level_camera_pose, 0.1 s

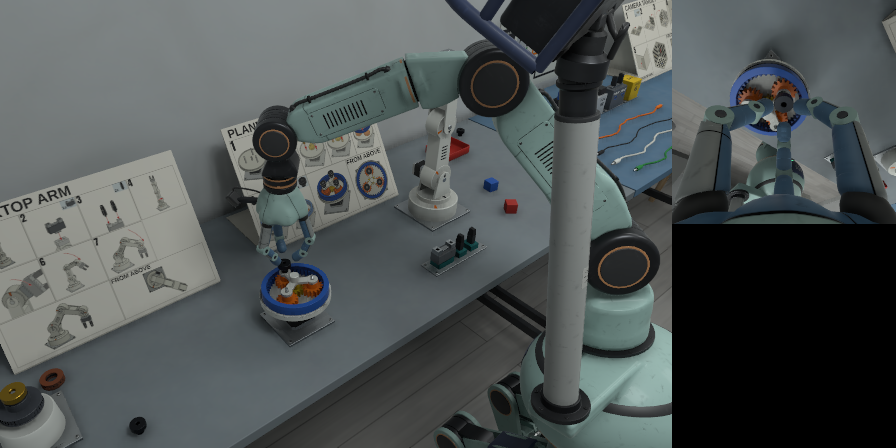R -105 656 834, -1 100 0, 63 1 77, 27, tips 0 -22 146, 18 11 146, -18 10 146. Base. Camera 1586, -1 58 82, 100 1 0
R474664458499600500563501577027t500500500i500500500m500500500 B500500500

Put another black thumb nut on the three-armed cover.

R482655458499600500556501583032t500498500i502501500m498502500
